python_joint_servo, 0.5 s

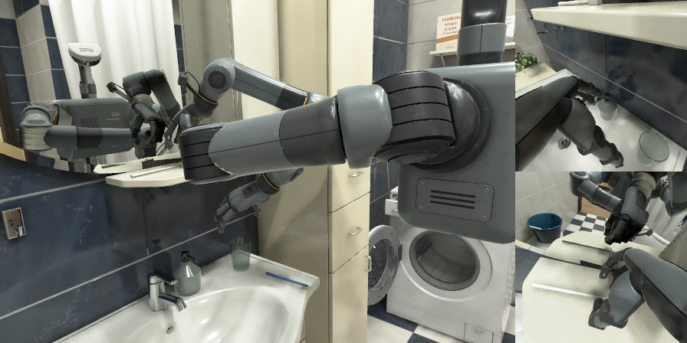R joints 83 11 -33 53 -142 80 -117, 693 144 1272, 3 38 -92, 98 -21 -6, 21, tips 17 21 107, 26 72 109, 6 44 75, -13 40 67. L joints 73 38 -75 97 -147 93 -32, 599 27 1071, 48 -26 -84, -46 -89 1, 96, tips 17 12 122, 29 -105 124, 6 -106 125, -18 -106 121. Torso joints 804. Camera -62 674 1395, 65 -73 -21, -75 -66 -5
right.servo_j([1.446, 0.198, -0.574, 0.918, -2.482, 1.392, -2.042])
right.gripper.move(0.021)
right.move_thumb(0.017, 0.021, 0.107)
right.move_index(0.026, 0.072, 0.109)
right.move_middle(0.006, 0.044, 0.075)
right.move_ring(-0.013, 0.040, 0.067)
left.servo_j([1.270, 0.663, -1.303, 1.695, -2.560, 1.620, -0.559])
left.gripper.move(0.096)
left.move_thumb(0.017, 0.012, 0.122)
left.move_index(0.029, -0.105, 0.124)
left.move_middle(0.006, -0.106, 0.125)
left.move_ring(-0.018, -0.106, 0.121)
torso.move(0.804)

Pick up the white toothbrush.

right.servo_j([1.446, 0.200, -0.574, 0.921, -2.482, 1.395, -2.040])
left.servo_j([1.377, 0.364, -1.599, 1.265, -2.586, 1.312, -0.353])
left.move_index(0.029, -0.105, 0.123)
torso.move(0.803)
